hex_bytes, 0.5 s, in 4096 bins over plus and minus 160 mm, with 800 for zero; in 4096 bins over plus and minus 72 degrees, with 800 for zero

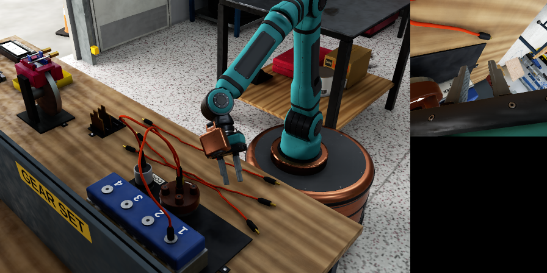R 74 823 950, 19 67 -72, 91 -40 -13, 31. Camera 929, 0 58 82, 100 1 0

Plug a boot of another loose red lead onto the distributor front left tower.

787957C2C7157F8439B89
